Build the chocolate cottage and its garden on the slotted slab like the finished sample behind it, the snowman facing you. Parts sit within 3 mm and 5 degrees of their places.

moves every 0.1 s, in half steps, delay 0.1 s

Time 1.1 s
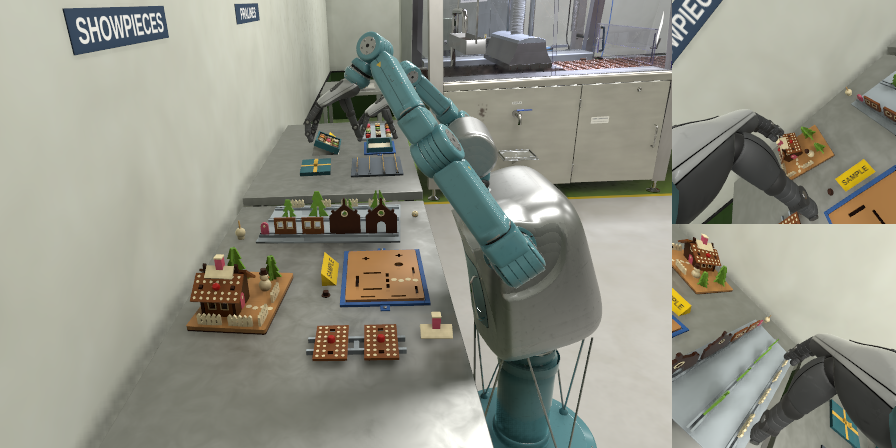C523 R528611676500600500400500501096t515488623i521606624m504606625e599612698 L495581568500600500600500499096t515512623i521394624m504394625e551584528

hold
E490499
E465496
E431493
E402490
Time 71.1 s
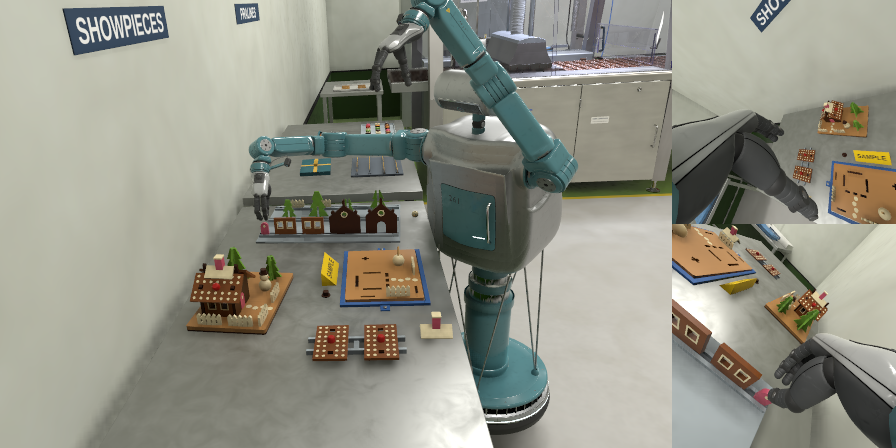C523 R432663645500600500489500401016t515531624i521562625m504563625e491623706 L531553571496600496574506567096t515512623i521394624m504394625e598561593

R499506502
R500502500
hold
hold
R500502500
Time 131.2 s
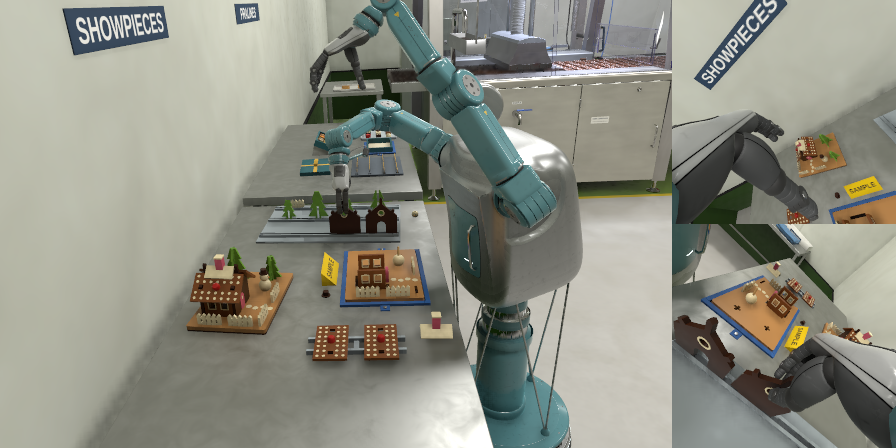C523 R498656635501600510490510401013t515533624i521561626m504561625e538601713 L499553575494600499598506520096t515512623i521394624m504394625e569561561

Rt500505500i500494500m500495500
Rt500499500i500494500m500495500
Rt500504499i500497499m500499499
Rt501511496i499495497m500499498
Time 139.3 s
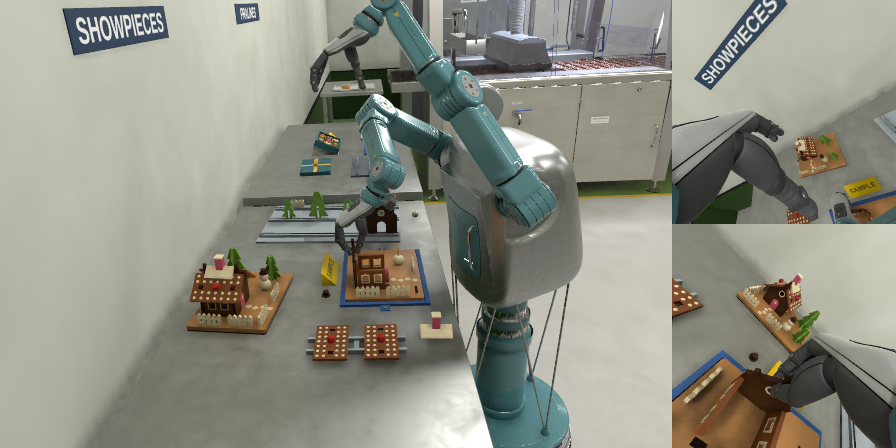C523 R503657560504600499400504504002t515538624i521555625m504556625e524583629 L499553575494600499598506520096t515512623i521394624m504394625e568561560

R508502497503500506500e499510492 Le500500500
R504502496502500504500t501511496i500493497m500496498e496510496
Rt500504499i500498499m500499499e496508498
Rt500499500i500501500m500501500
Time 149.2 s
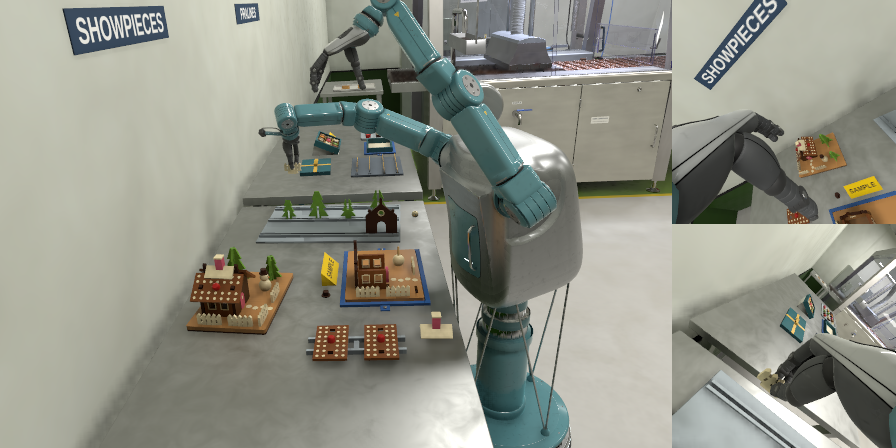C523 R452636703500600500511500599001t515539624i521555625m504556625e521596691 L499553575494600499598506520096t515512623i521394624m504394625e569561561

R500474500
R498488500
hold
hold
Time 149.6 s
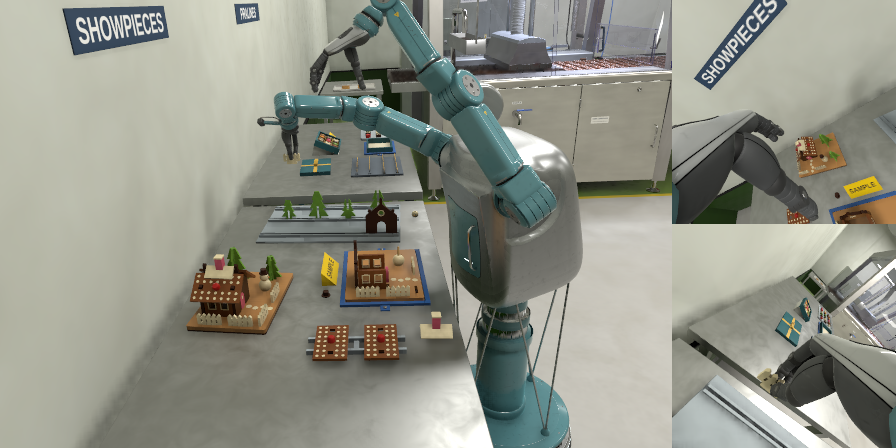C523 R452629703500600500510500599001t515539624i521555625m504556625e521593688 L499553575494600499598506520096t515512623i521394624m504394625e569561561

hold
B499502498
B496508493
B491517486
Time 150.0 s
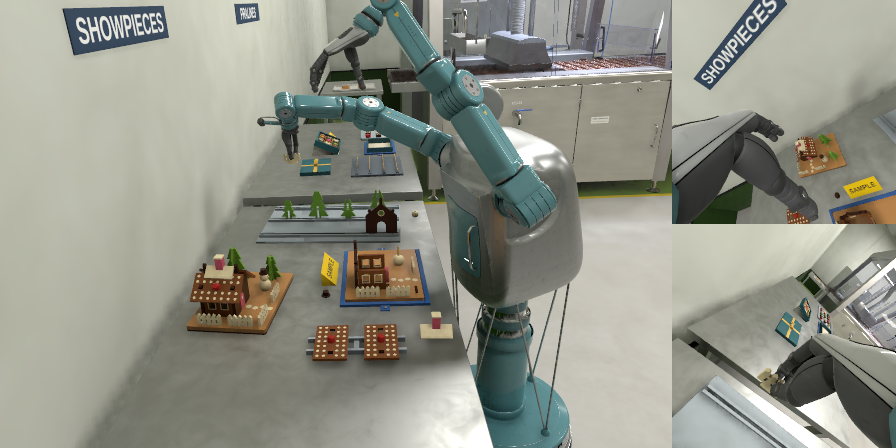C523 R453630704500600500511500599001t515539624i521555625m504556625e521593688 L499553575494600499598506520096t515512623i521394624m504394625e569561561

B486526478
B482534471
R502498498 B479542465
B476549459
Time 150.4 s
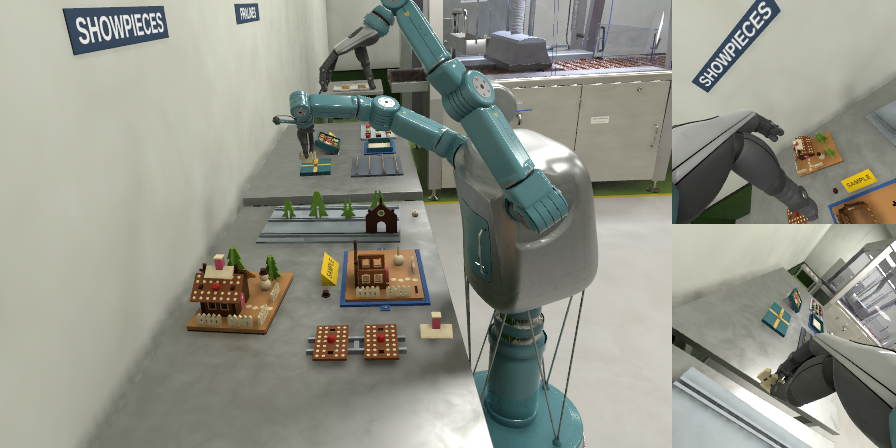C523 R469630705500600500518500598001t515539624i521555625m504556625e534593685 L507553573494600499599506513096t515512623i521394624m504394625e573561555

B474554455
B472557452
B471560450
B470561448
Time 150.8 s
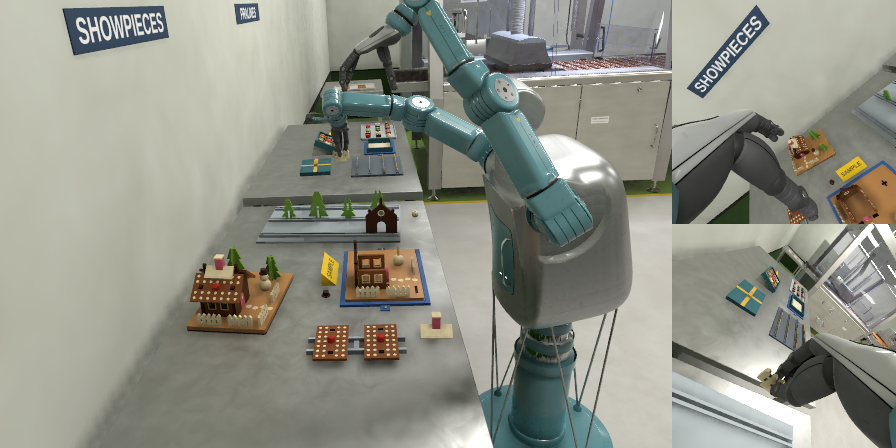C523 R501630703500600500532500595001t515539624i521555625m504556625e561593675 L519553568494600500600506499096t515512623i521394624m504394625e583561541

B470561448
B471559450
B473556453
B475552456
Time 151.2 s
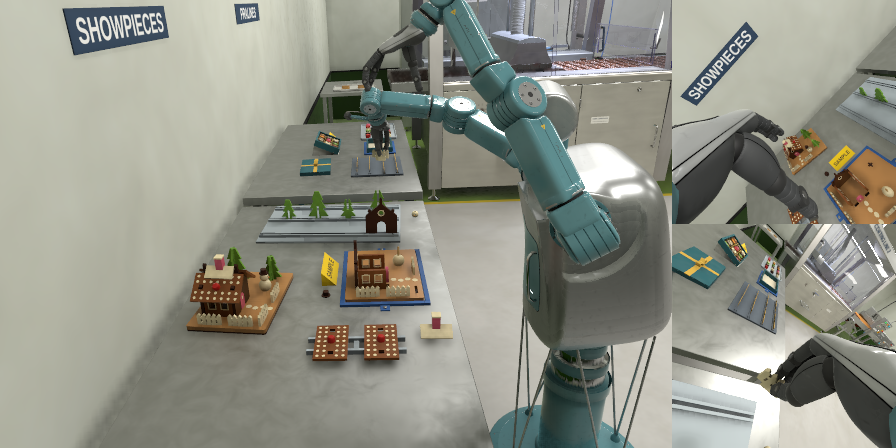C523 R535629697500600500546500589001t515539624i521555625m504556625e591593660 L533553560494600501598506484096t515512623i521394624m504394625e591561524

B478546461
B481539467
B484531473
B488523480
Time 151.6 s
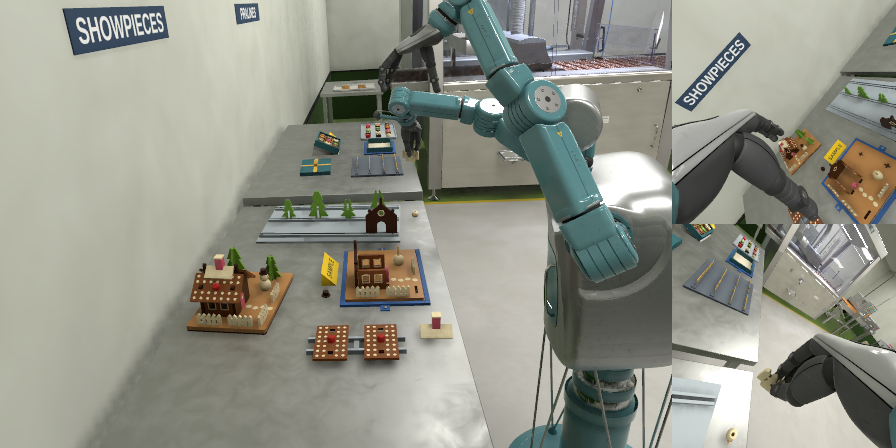C523 R559629689500600500556500583001t515539624i521555625m504556625e611593645 L541553553494600502596506473096t515512623i521394624m504394625e595561510

B492515488
B497506495
hold
hold
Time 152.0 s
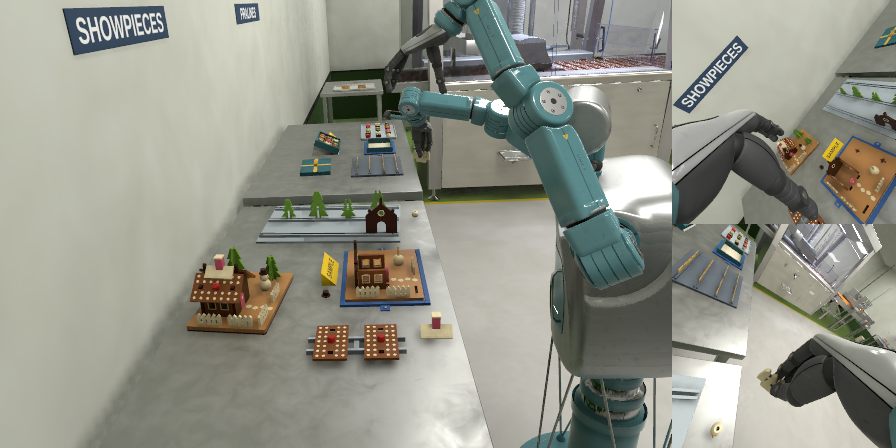C523 R565629686500600500558500581001t515539624i521555625m504556625e618593639 L543553550494600502595506469096t515512623i521394624m504394625e597561504

hold
hold
hold
hold
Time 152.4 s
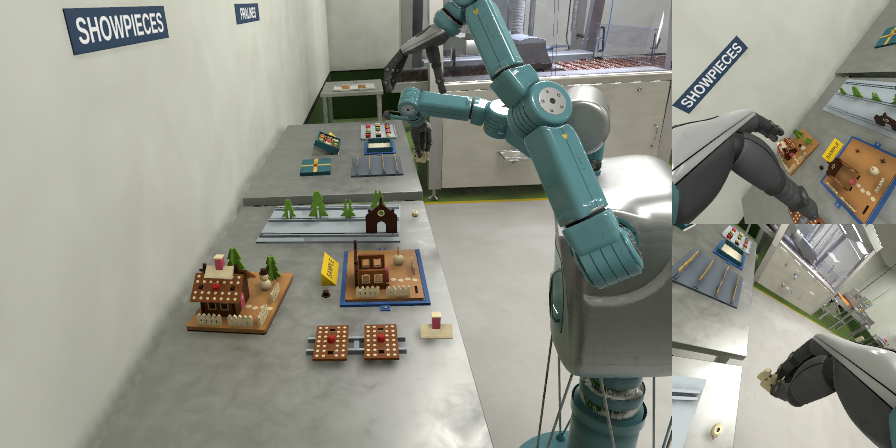C523 R565629686500600500558500581001t515539624i521555625m504556625e618593639 L543553551494600502595506470096t515512623i521394624m504394625e596561505

R499500498
R499500494500498500500
R497500484498492501500
R496504471497486499500
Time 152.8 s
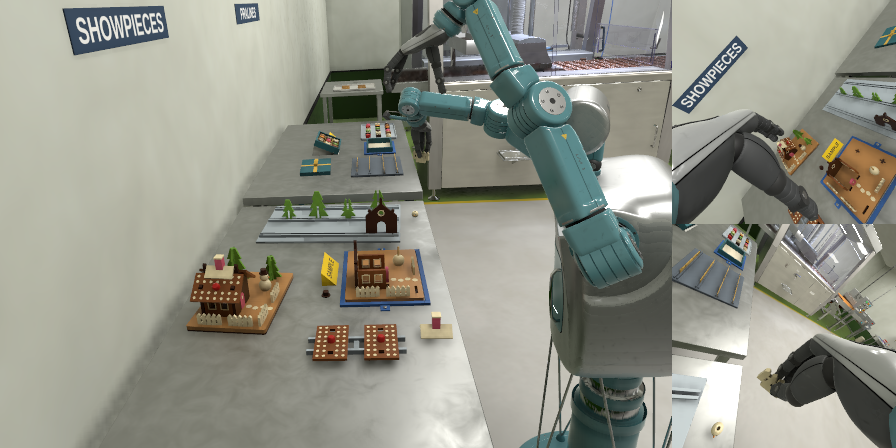C523 R565630685500600500557500582001t515539624i521555625m504556625e618593639 L543553551494600502595506470096t515512623i521394624m504394625e596561505

R492510449496478500500
R488516431494472501500
R485522419492466501500
R486524414491462500500e525498511
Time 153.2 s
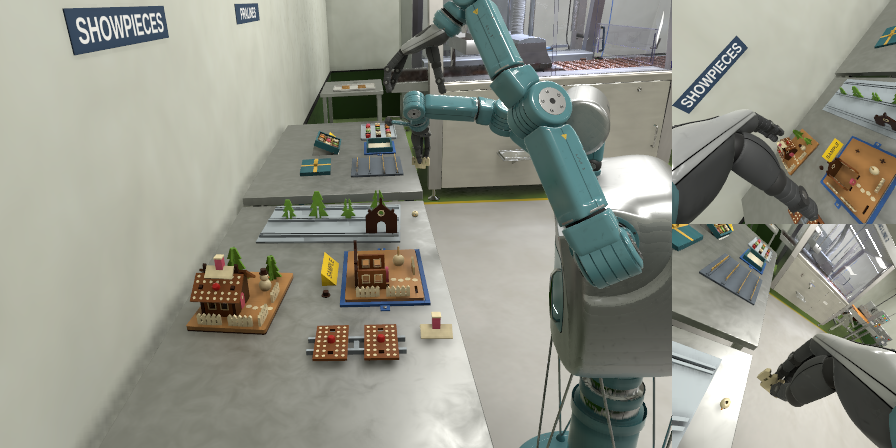C523 R563632674500600497543502590001t515539624i521555625m504556625e623593642 L543553551494600502595506470096t515512623i521394624m504394625e596561505

R485526413491462500500e519498507
R486526410489462500500e511500506 Le503500501
R484526411489462500500
R484526411489462500500
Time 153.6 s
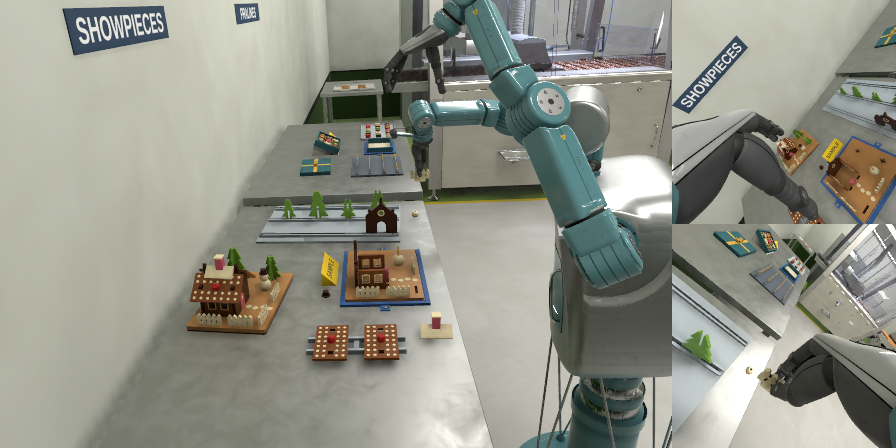C523 R560638655502600491516508598001t515539624i521555625m504556625e627593644 L543553551494600502595506470096t515512623i521394624m504394625e596561504

R484526411491462500500
R484526411491462500500
R484526411491462500500e489498494
R484526411489462500500
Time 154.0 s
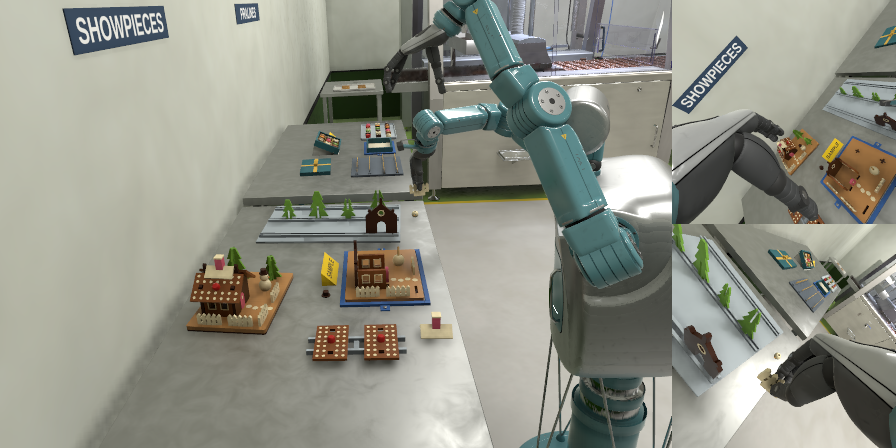C523 R556643636505599486489514598001t515539624i521555625m504556625e626594644 L543553551494600502595506470096t515512623i521394624m504394625e596561505

R484524411490460502500
R484526411492460501500
R484526411491462500500
R483526409491462500500t502509497e470502483
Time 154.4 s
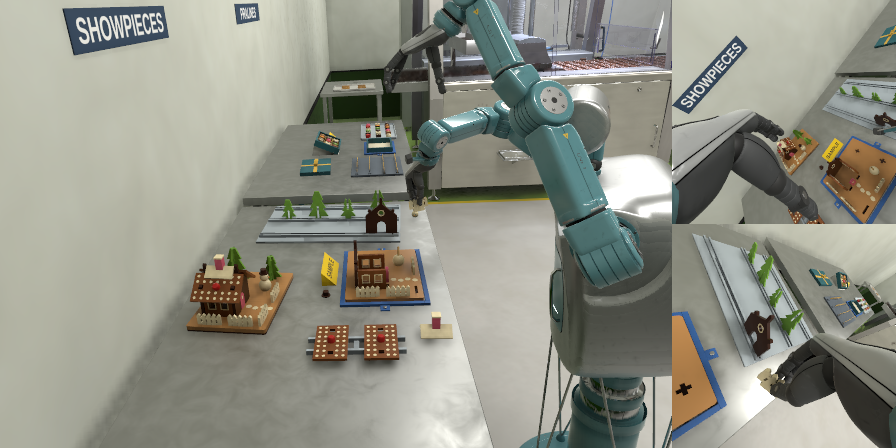C523 R553648617509598482462520590001t515539624i521555625m504556625e622595642 L543553551494600502595506470096t515512623i521394624m504394625e597561505

R484526411491462500500e469500481
R484526411492462501500e467504480 Le494502496
R483526409490462502500e464510479
R483526409489462500500e463512475
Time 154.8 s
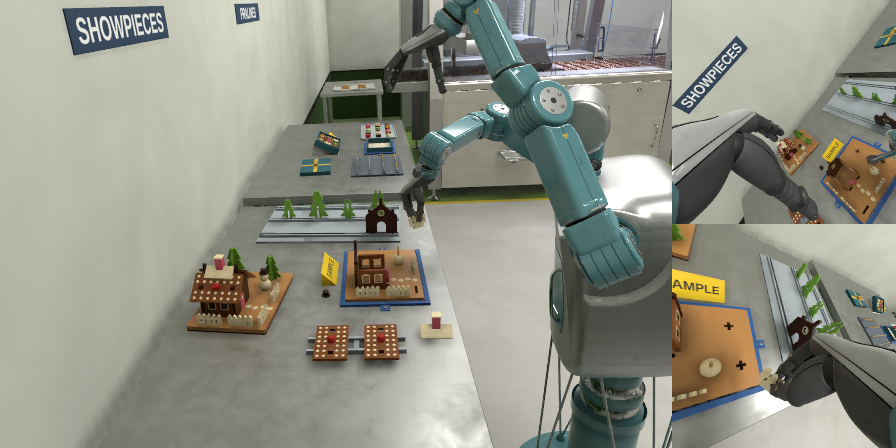C523 R549655596514597480436525573001t516538624i521555625m504555625e613596637 L543553551494600502595506470096t515512623i521394624m504394625e597561505

R484526411491462500500e462512473
R484526411491462500500e460514470
R484526411492462501500e459516468
R484526411492462501500e460518465
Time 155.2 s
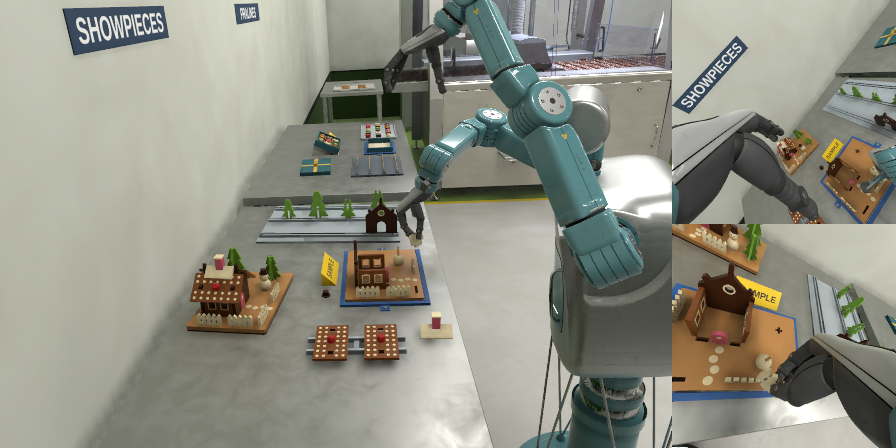C523 R546659580520596479421529554001t516538624i521555625m504555625e607598632 L543553551494600502595506470096t515512623i521394624m504394625e597561505

R484526411490462502500e459520463
R483526409489462500500
R485526413491462500500
R485526417492464501500
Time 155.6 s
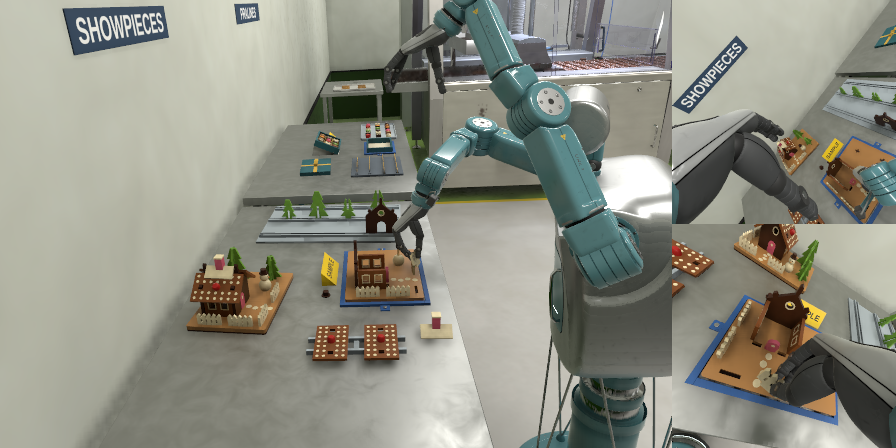C523 R543665561526594479409531528001t516538624i521555625m504555625e598602624 L543553551494600502595506470096t515512623i521394624m504394625e596561504

R488524431494472501500
R491524447494478501500
R494520468496486502500
R497514484498492501500
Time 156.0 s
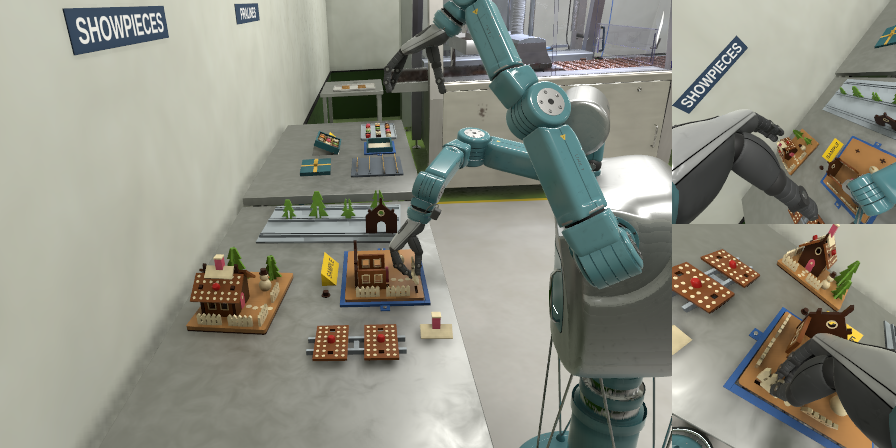C523 R541670547529594480405531508001t516538624i521555625m504555625e591607616 L543553551494600502595506470096t515512623i521394624m504394625e596561504

R499508494
hold
hold
hold
R499502503498500501500
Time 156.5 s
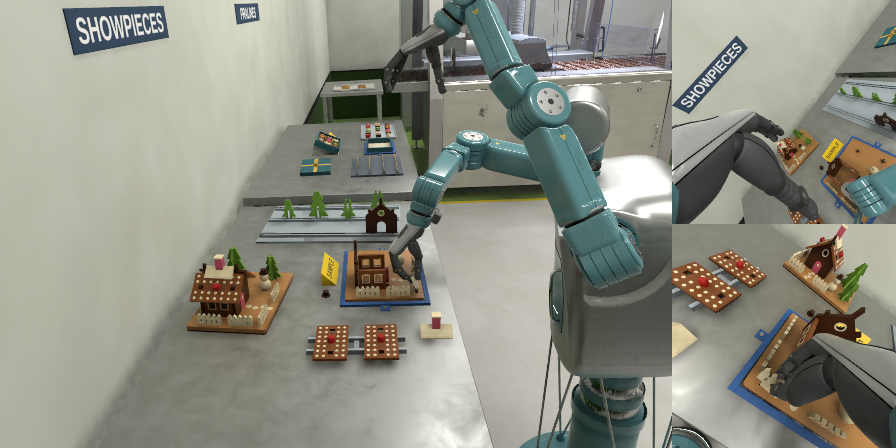C523 R541671546530594481405531506001t516538624i521555625m504555625e590609615 L543553551494600502595506470096t515512623i521394624m504394625e596561504

R497504503499498503500e504494505
R496504502e501496502
R496504500e499500498 Le503500501
R494506501
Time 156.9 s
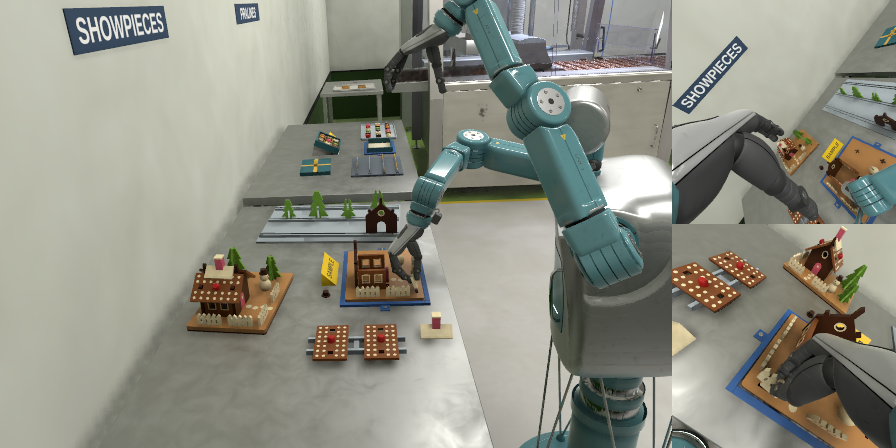C523 R540672547529594481405530505001t516538624i521555625m504555625e591609615 L543553551494600502595506469096t515512623i521394624m504394625e596561504

R495504502
R501504502500500509500
R506504499502500519500
R512502497511498524500
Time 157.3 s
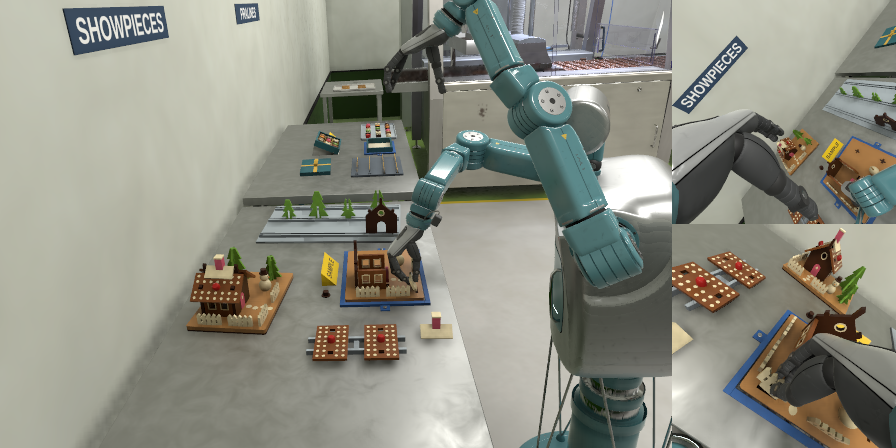C523 R540673547525595481404526505001t516539624i521555625m504555625e591609616 L543553551494600502595506470096t515512623i521394624m504394625e596561505

R512504492518496525500
R509504491518494520500
R506504493516496515500
hold
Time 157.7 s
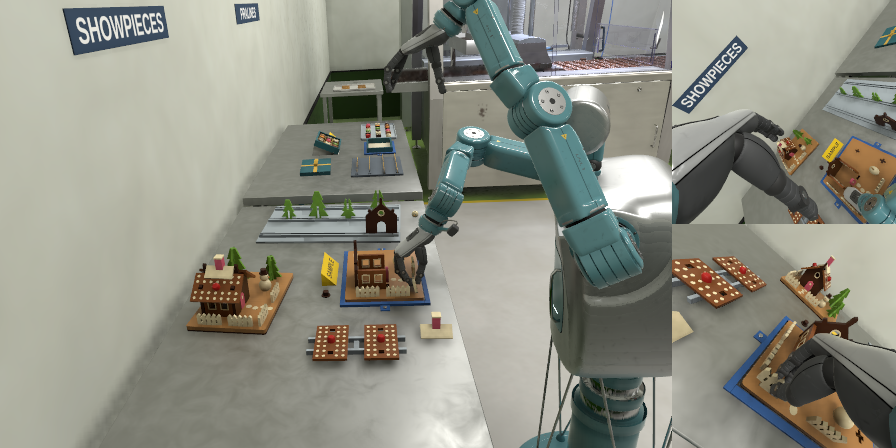C523 R541674546510599492401510504001t516539624i521555625m504555625e591607615 L543553551494600502595506470096t515512623i521394624m504394625e596561505

hold
hold
R502500499502500504500
R504502498502500510500
R508504499506500517500e499492494
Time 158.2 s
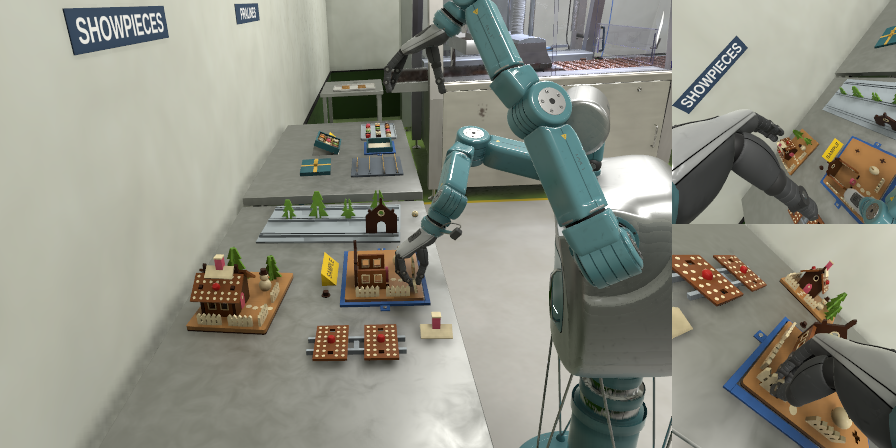C523 R541674546507600495400507504001t516539624i521555625m504555625e590606613 L543553551494600502595506470096t515512623i521394624m504394625e596561505

R510506498508500523500
R507506497507500521500
R505504498504500514500t500507498i500495498m500497499
R502502499501500506500t500502499i500498499m500499499
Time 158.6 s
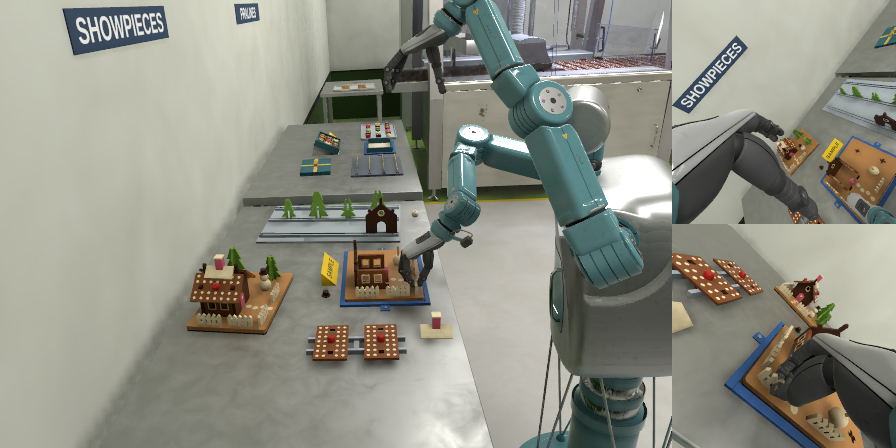C523 R542675545493600499400493504001t516539624i521555625m504555625e590605612 L543553551494600502595506470096t515512623i521394624m504394625e597561505

Rt500499500i500501500m500501500
Rt500499500i500501500m500502500
Rt500498500i500502500m500502500
Rt500498500i500502500m500503500
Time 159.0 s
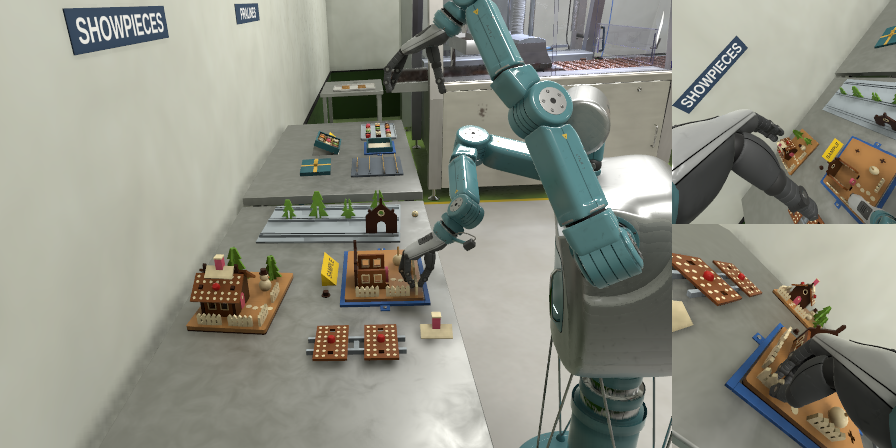C523 R542675545490600500401490504004t516537624i522557626m504557625e590605612 L543553551494600502595506470096t515512623i521394624m504394625e597561505

Rt500496500i500504500m500504500
Ri500504500
hold
hold
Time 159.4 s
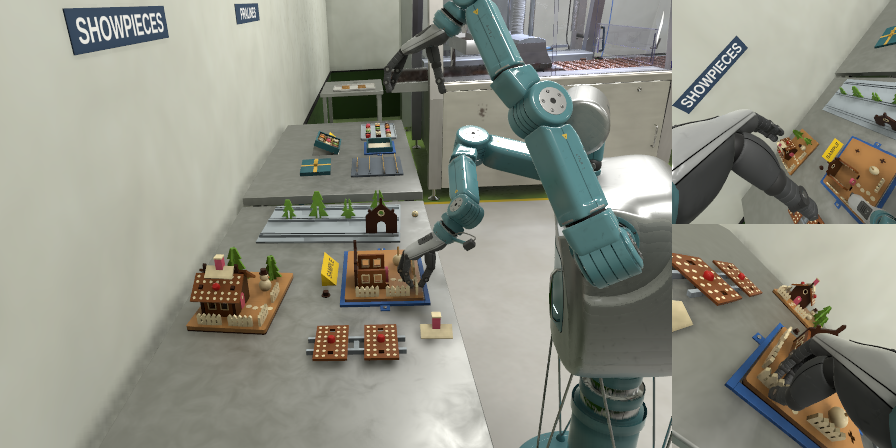C523 R542675545491600500401491504012t516533624i522560625m504561625e590605612 L543553551494600502595506470096t515512623i521394624m504394625e597561505

Rt500499500
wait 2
R502498499i499500500
R503492501
R503478501
R502464504501502502500t500499500i500501500m500501500
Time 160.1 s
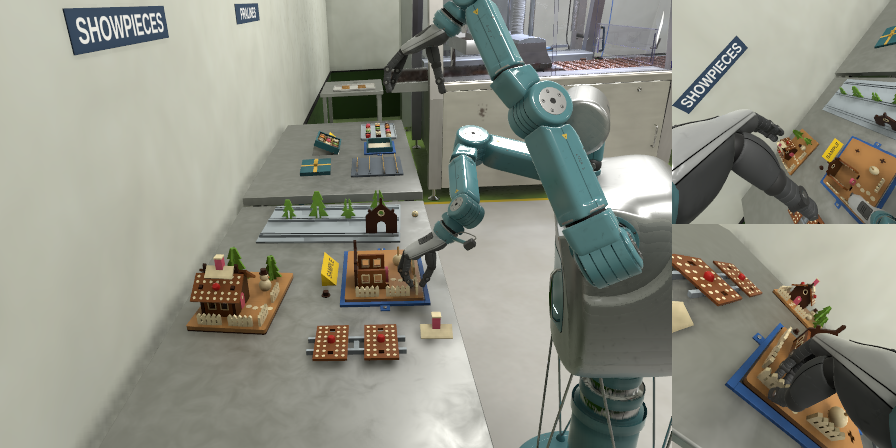C523 R543674545491600500401491504013t516532624i521561625m504561625e590604612 L543553551494600502595506470096t515512623i521394624m504394625e597561505

R501452513500508500500
R499446527500514500500m500501500e518462511
R496454544499522498500
R491466557499530498500
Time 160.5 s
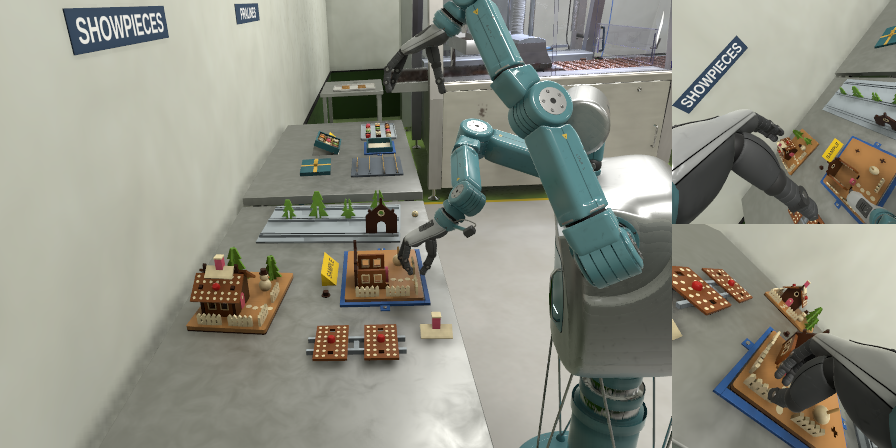C523 R543665548490600500401490509015t516531624i521562625m504562625e592600614 L543553551494600502595506470096t515512623i521394624m504394625e597561505

R487476567499536498500
R483480574499538498500
R484480577497540499500e519490522
R484482577497540499500e518488520 Le492502497
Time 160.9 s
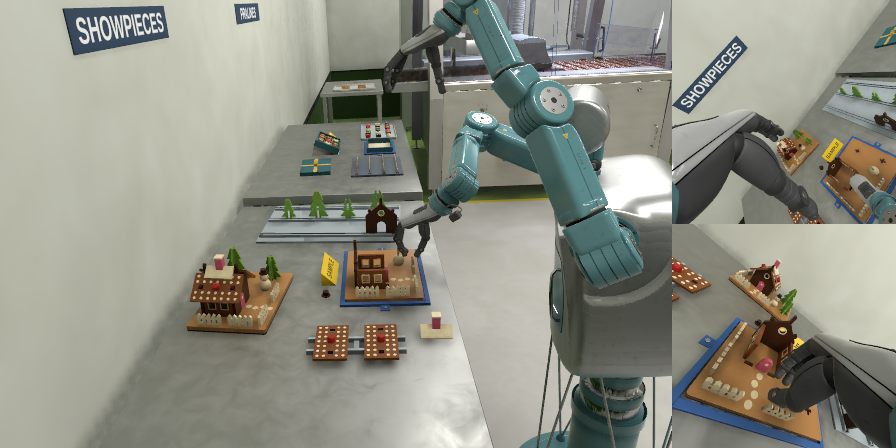C523 R540659563492600501407492536015t515531624i521562625m504562625e597596620 L543553551494600502595506470096t515512623i521394624m504394625e597561505

R484482577499540498500
R484482575498540496500
R484482575498540496500
R484482575499540498500
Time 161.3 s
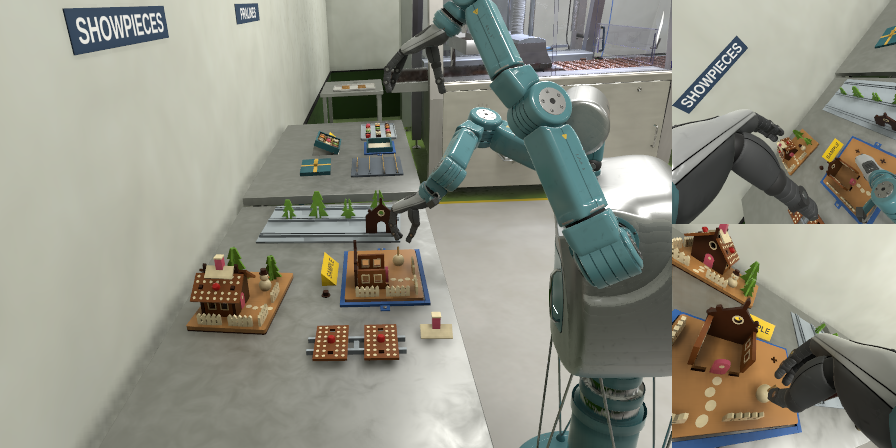C523 R537656577494600502419494558015t515531624i521562625m504562625e600595623 L543553551494600502595506470096t515512623i521394624m504394625e596561505

R484482577499540498500
R484482577499540498500e510494507
R484484577499540498500e506492504
R484482575499540498500
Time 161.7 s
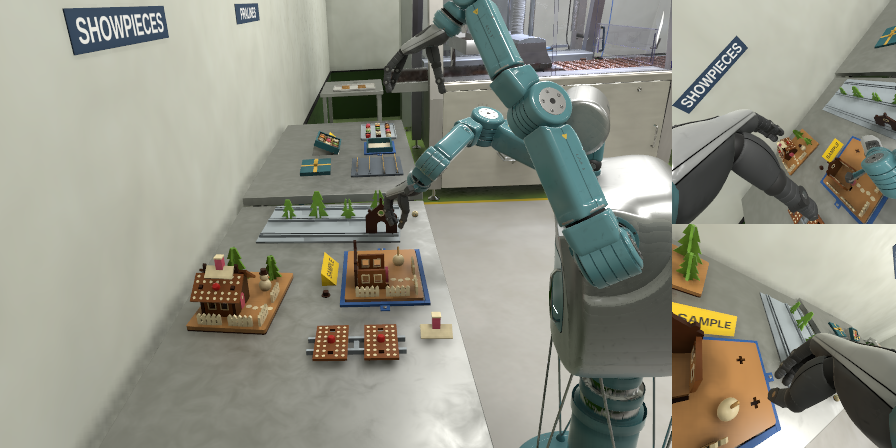C523 R534652595496600502442496581015t515531624i521562625m504562625e602594626 L543553551494600502595506470096t515512623i521394624m504394625e596561505

R484482575499540498500
R484482577499540498500
R484482577499540498500
R484482575499540498500
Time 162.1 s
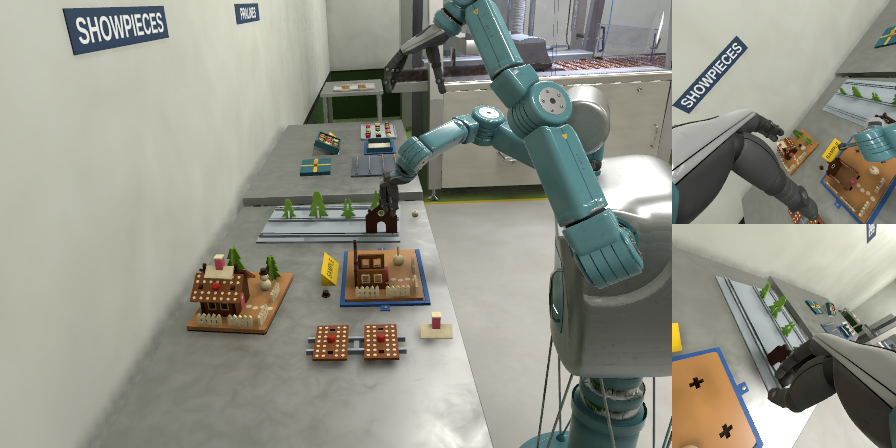C523 R531648609498600501464498593015t515531624i521562625m504562625e602595626 L543553551494600502595506470096t515512623i521394624m504394625e596561505

R485484575499538498500
R485484575499538498500e486502484
R486486570500536500500e484502479
R486490561500532500500
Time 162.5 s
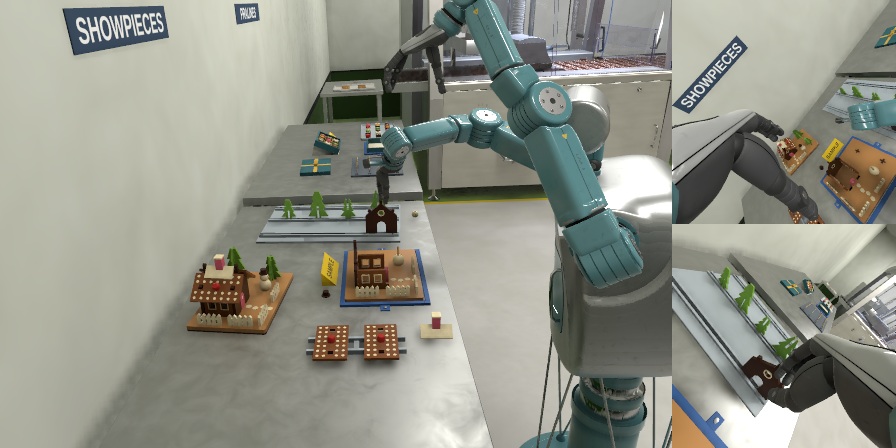C523 R528645625500600500492500600015t515531624i521562625m504562625e600596624 L543553551494600502595506470096t515512623i521394624m504394625e596561505

R489498544500524500500
R494502527500514500500
R498504514500506500500
hold
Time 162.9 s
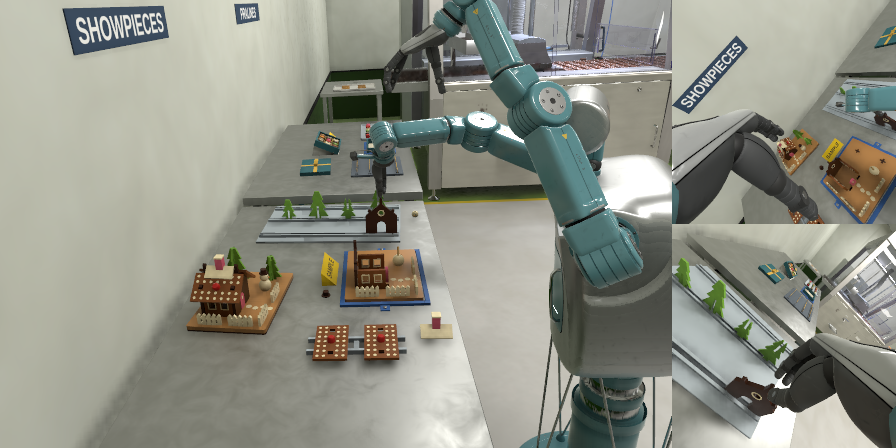C523 R526644635500600499510501600015t515531624i521562625m504562625e597598620 L543553551494600502595506470096t515512623i521394624m504394625e596561505

hold
hold
R500502500
R500504500
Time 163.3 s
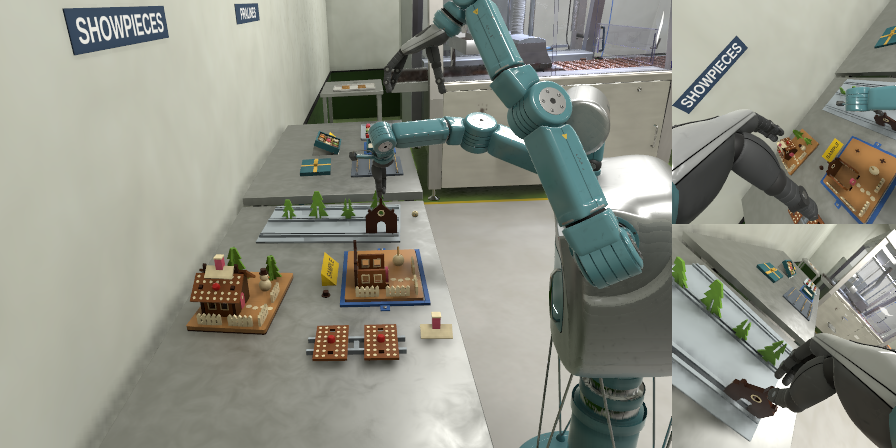C523 R526644636500600500511500599015t515531624i521562625m504562625e596598620 L543553551494600502595506470096t515512623i521394624m504394625e596561505

R500512500
R498522501502500499500
R498538501
R499548498
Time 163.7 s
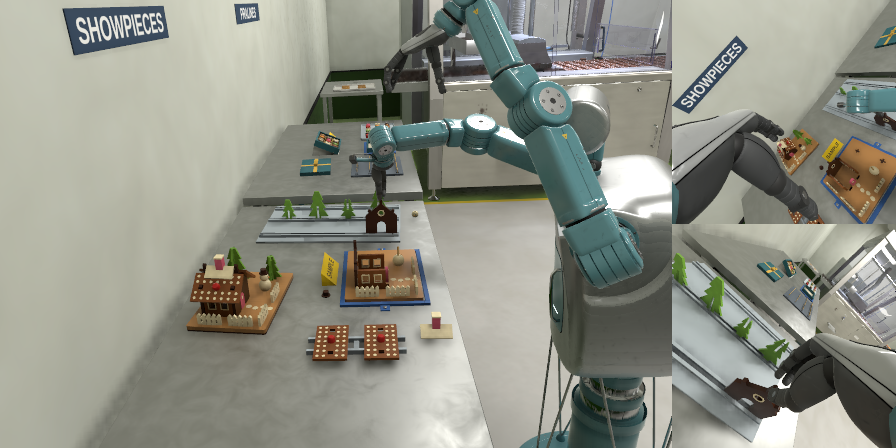C523 R526647636500600500511500599015t515531624i521562625m504562625e596599620 L543553551494600502595506470096t515512623i521394624m504394625e596561505

R500544500
R500534500
R500520500
R500510500
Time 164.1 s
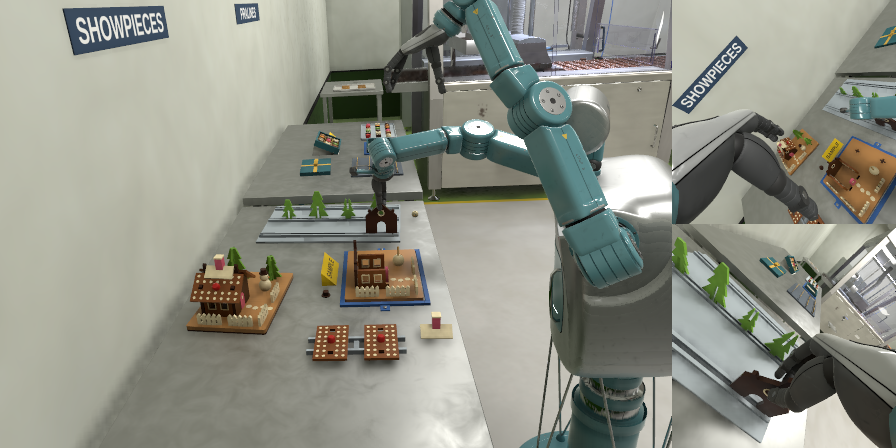C523 R526656636500600500511500599015t515531624i521562625m504562625e596604622 L543553551494600502595506470096t515512623i521394624m504394625e596561505

hold
hold
Rt500503500i500497500m500497500
Rt500505500i500495500m500495500
Ri500495500
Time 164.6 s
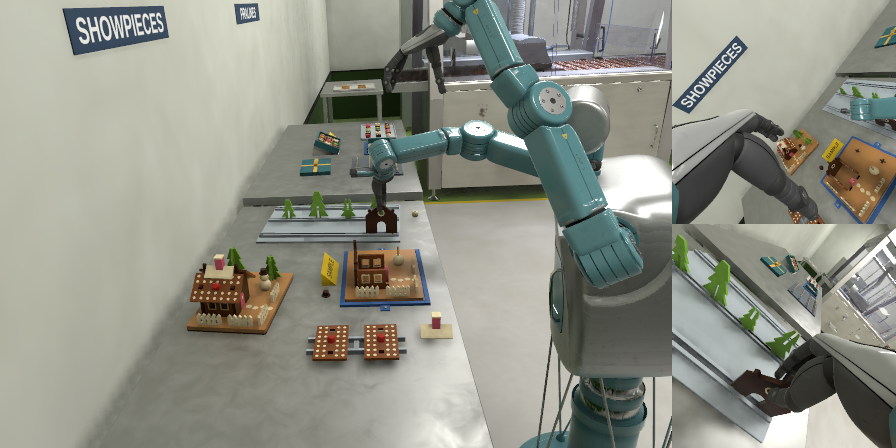C523 R526656636500600500511500599015t516532624i521562625m504562625e596604622 L543553551494600502595506470096t515512623i521394624m504394625e596561505

Rt500504500i500494500m500495500
Rt499504500i500494500m500495500
Rt499500500i500494500m500495500
Rt500505498i500497498m500499499
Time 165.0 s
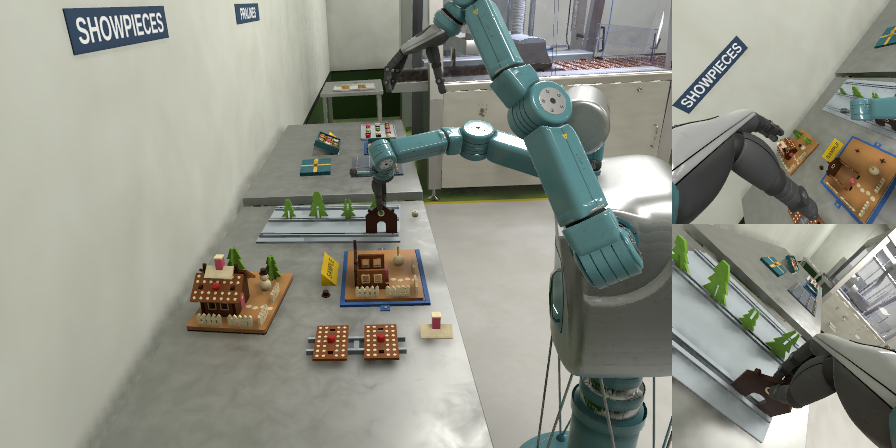C523 R526656636500600500511500599005t515535625i521556626m504556626e596604622 L543553551494600502595506470096t515512623i521394624m504394625e596561505

Rt501512496i500495497m500499498
Rt502518494i499492496m500498498
Ri499491496m500496498
Ri499490496m501495498
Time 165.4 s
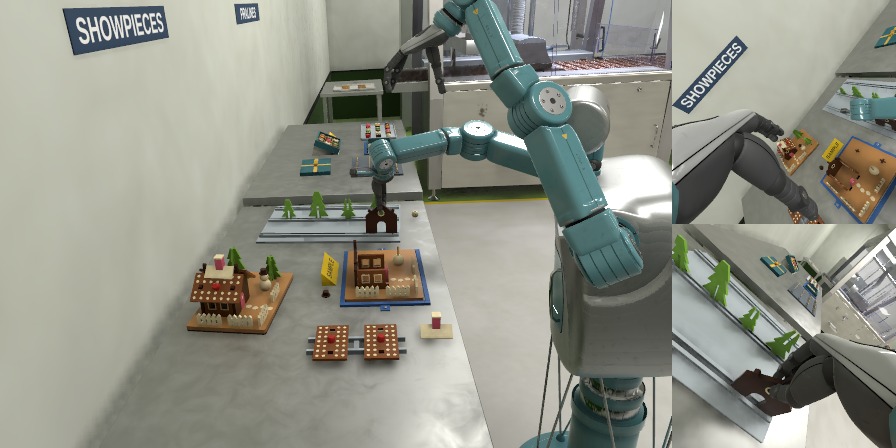C523 R526656636500600500511500599003t515537624i521555625m504556625e596604622 L543553551494600502595506470096t515512623i521394624m504394625e596561505

R500498500i499489496
R500494500
R500486500
R500478500
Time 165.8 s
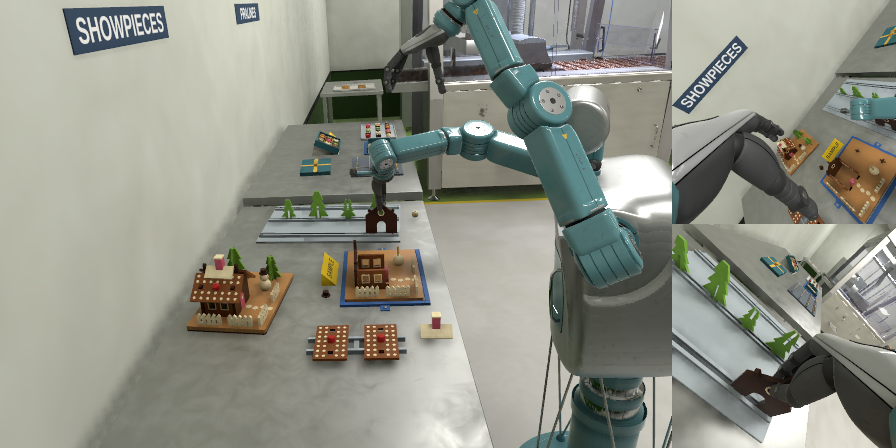C523 R526656636500600500511500599003t515537624i521555626m505556625e596604622 L543553551494600502595506470096t515512623i521394624m504394625e596561505

R499476498
R499476498
R500482500
R501490502
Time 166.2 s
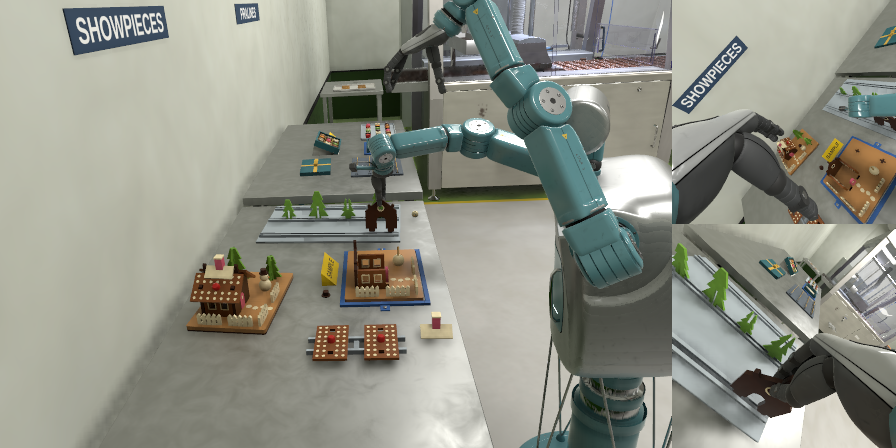C523 R526651636500600500510500599003t515537624i521555626m505556625e596602621 L543553551494600502595506470096t515512623i521394624m504394625e596561505

hold
hold
R500498500
R500494500
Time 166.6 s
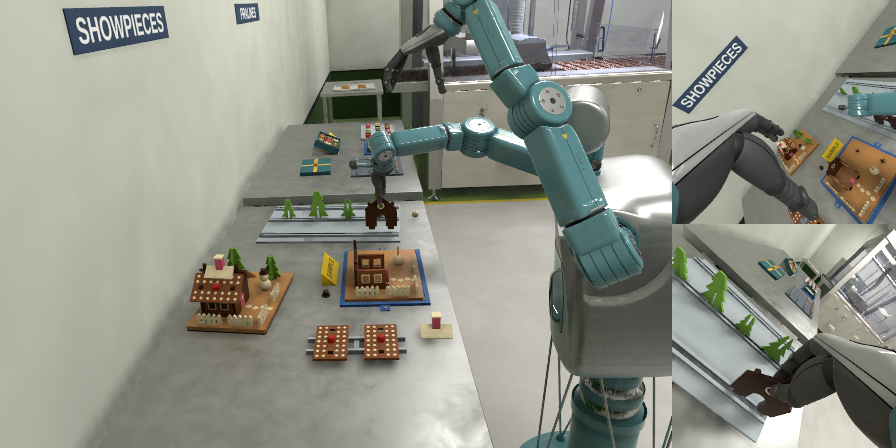C523 R526650636500600500511500599003t515537624i521555626m505556625e596602621 L543553551494600502595506470096t515512623i521394624m504394625e596561505

R501484497501498502500e501484497
R503474492501496502500
R504468480503490503500
R508470468503482503500
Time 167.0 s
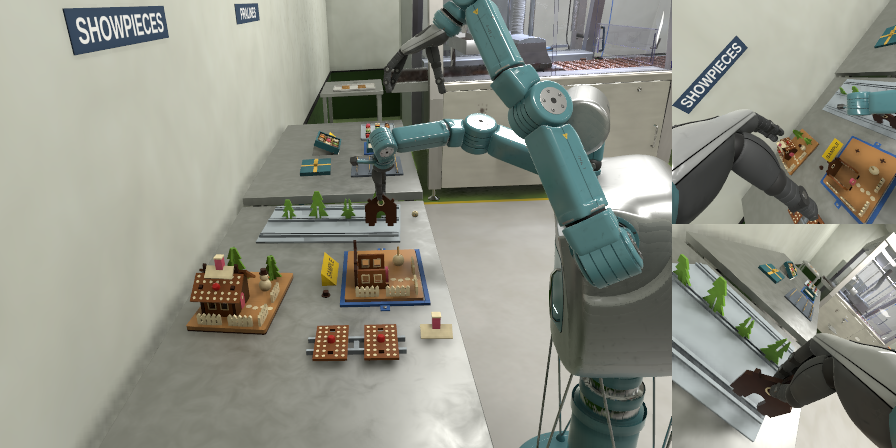C523 R526646635499600501509499600003t515537624i521555626m505556625e597599621 L543553551494600502595506470096t515512623i521394624m504394625e597561505

R508478455506474504500
R511488442507468506500
R511492436508464507500
R512496435508462507500
